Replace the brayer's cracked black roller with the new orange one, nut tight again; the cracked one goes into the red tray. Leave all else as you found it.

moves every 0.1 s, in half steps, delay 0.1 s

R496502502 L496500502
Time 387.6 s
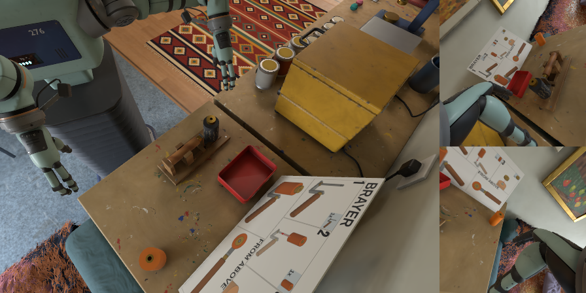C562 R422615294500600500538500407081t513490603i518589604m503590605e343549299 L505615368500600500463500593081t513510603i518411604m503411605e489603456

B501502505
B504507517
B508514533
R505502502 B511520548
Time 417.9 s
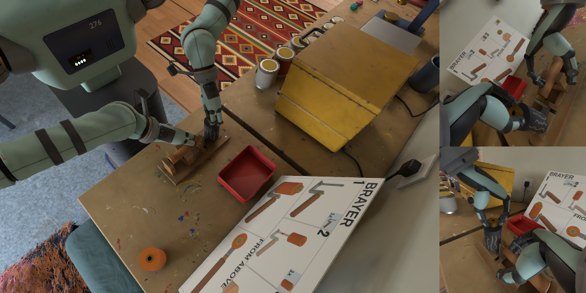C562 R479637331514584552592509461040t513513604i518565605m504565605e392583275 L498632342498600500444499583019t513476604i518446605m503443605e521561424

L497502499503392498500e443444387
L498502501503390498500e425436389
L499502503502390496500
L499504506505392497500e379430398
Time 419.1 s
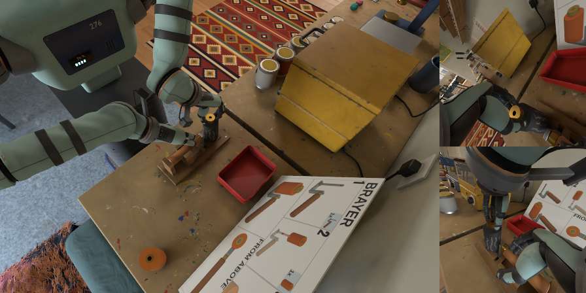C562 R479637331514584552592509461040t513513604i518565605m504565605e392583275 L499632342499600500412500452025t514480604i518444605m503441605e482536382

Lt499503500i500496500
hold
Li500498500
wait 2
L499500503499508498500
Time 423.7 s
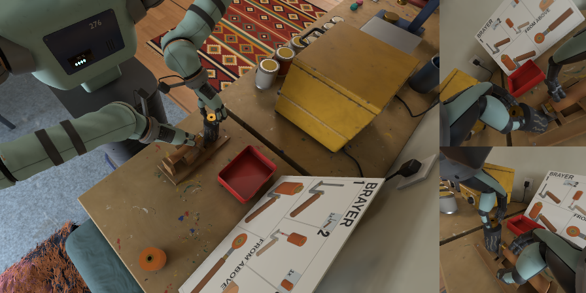C562 R479637331514584552592509461040t513513604i518565605m504565605e392583275 L498632342498600499409498541019t513476604i518446604m503444605e513552406

L499504506504392499500e369426397
L501502504503406498500t500493498i500504499m501503499e356430410
L501498502499440496500t500499500i500501500m500501500e402466445
L501500502501474497500t500501500i500499500m500499500
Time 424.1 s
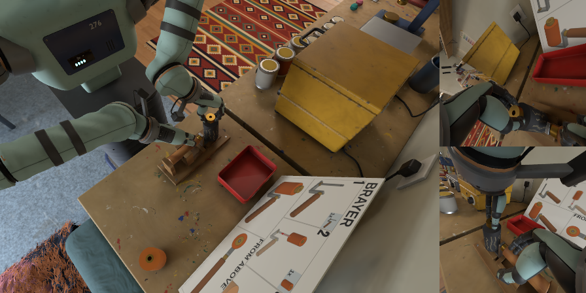C562 R478637331514584552592509461040t513513604i518565605m504565605e392583275 L498632342499600501407499464019t513477604i518446604m503444605e488537386

L502500503500500500500t500501500i500498500m500498500
L502502503500530500500t500501500i500497500m500498500
L499502503499568498500t500502500i500497500m500497500
L498500504499596498500t500504500i500496500m500496500
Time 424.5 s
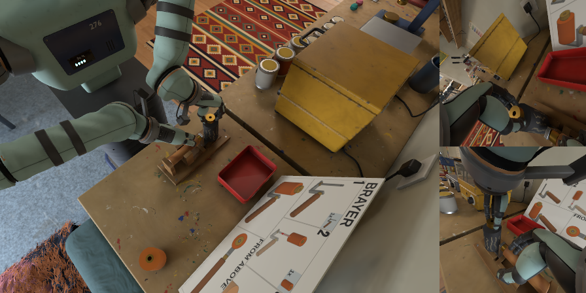C562 R479637331514584552592509461040t513513604i518565605m504565605e392583275 L499632342499600500407499463024t513480604i518444605m503442605e484536384

L498500504500608500500t499505500i500496501
L498502504499612503500i500496501m500497500e603534595
L499502503498612501500t499502500
L502502503497610499500
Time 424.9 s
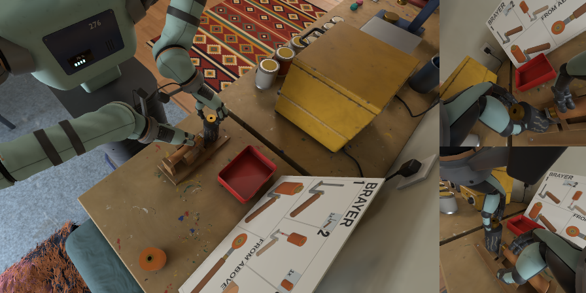C562 R478637331514584552592509461040t513513604i518565605m504565605e391583275 L498632342499600501408499539033t513484604i518439605m503438605e500537400

L498502504498610501500t500499500
L498500504498602501500
L499498503497582499500
L497500502498566501500
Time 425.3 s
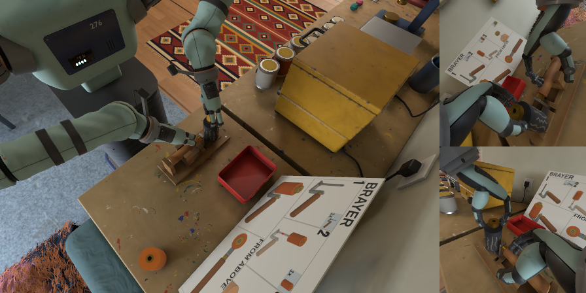C562 R479637331514584552592509461040t513513604i518565605m504565605e391583275 L498632342500600502464498593034t513484604i518438606m503437605e514547420

L497502502499560503500
L499500498498558501500e503504505
L501502497497556499500e530552521
L498502501498556501500
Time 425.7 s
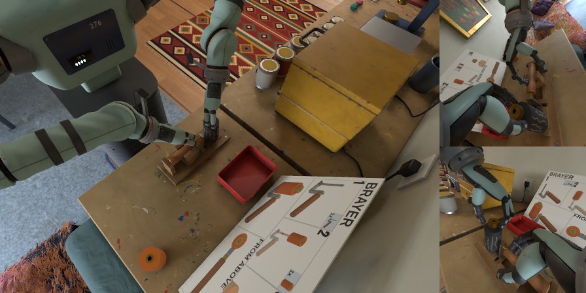C562 R478637331514584552592509461040t513513604i518565605m504565605e391583275 L498632343500600501511499599034t513484604i518438606m503437605e514547424

L499502506500558500500e537582521
L501502504500572500500
L499502503500594500500t500499500i500502500
L496500501499608503500t500495500i500506500m501504500
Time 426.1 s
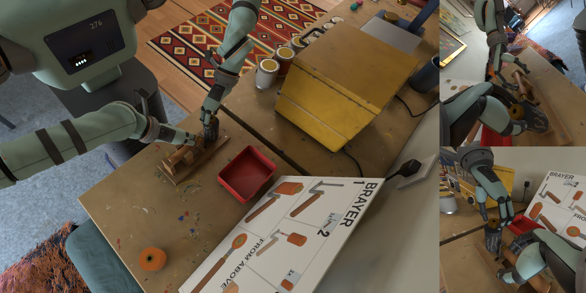C562 R479637331514585552592509461040t513513604i518565605m504565605e392583275 L499632343501600501555499583034t513484604i518438606m503437605e522564428

L494502499499608503500e509566430
L497502499498582501500t500496500i500506500m500504500e503552443
L498504501500546500500t500496500m500504500
L497502502502518499500t500501500i500501499m500504500
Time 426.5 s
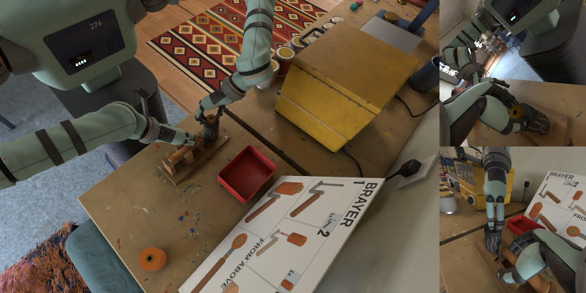C562 R479637331514584552592509461040t513513604i518565605m504565605e392583275 L499632342499600499597501525025t513480604i518443606m504441605e524577417

Lt499500500i500502499m500499500
L497502502501502497500t500494499i499506499m500500499
Lt500489497i499508498m500501499
L498502501
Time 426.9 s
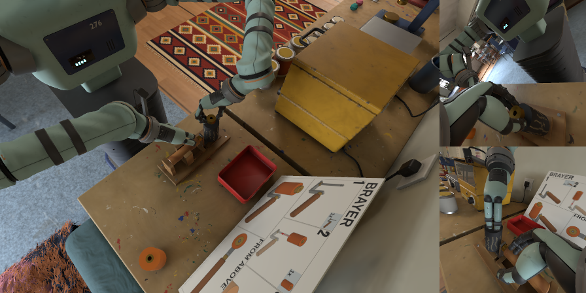C562 R479637331514584552592509461040t513513604i518565605m504565605e392583275 L499632343499600500599501517024t513480605i518444605m504443605e524578415

Lt500490498i500507498m500502500
hold
Lt500490498
L496502501
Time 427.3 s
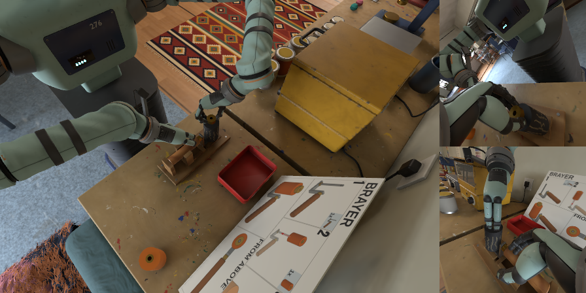C562 R479637331514584552592509461040t513513604i518565605m504565605e392583275 L499632343500600500599500516021t513479604i518446605m504443605e524578415

Lt500489497i499508498
hold
hold
L498502501500492500500
L497502499500478500500t500491498i500506499
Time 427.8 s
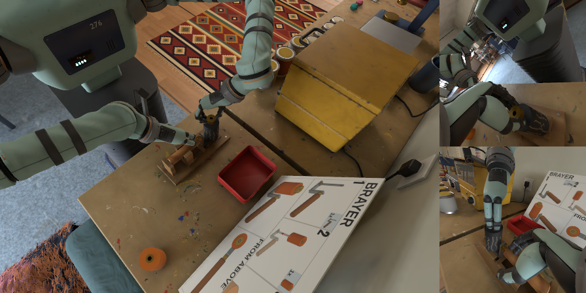C562 R479637331514584552592509461040t513513604i518565605m504565605e392583275 L498632343500600500599500517021t513478604i517446605m504444605e524578415

L497502499500444500500
L498502501500408500500
L498502501500394500500
L498502501499394498500t502490498i500505498m500503499e487444546
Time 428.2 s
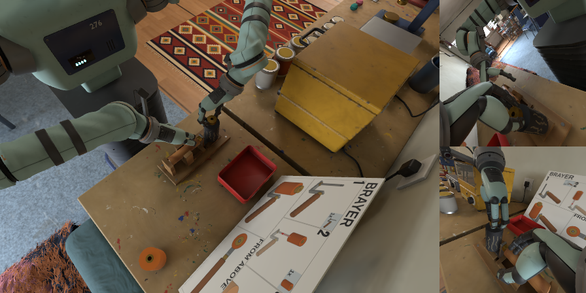C562 R479637331514584552592509461040t513513604i518565605m504565605e391583275 L498632343500600501577499563019t512477604i518448605m504443605e525576424

L498502501499404498500t503490498i500506498m500505499
L498502501500414500500t503490497i499507498m500506498e479434504
L498502501500418500500i499507498
L498502501500418500500
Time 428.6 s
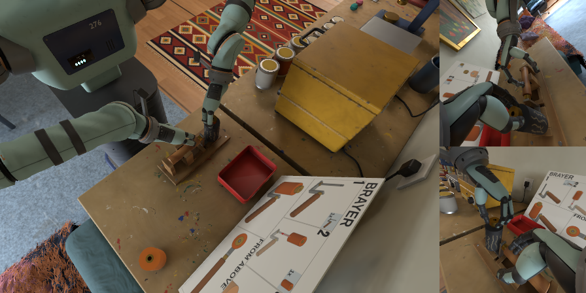C562 R478637331514584552592509461040t513513604i518565605m504565605e391583275 L498632342500600501517499599018t513476604i518447605m503443605e521562430

L498502501500416500500
L500502500499408498500
L500502500499398498500
L500502500499392498500e462456401
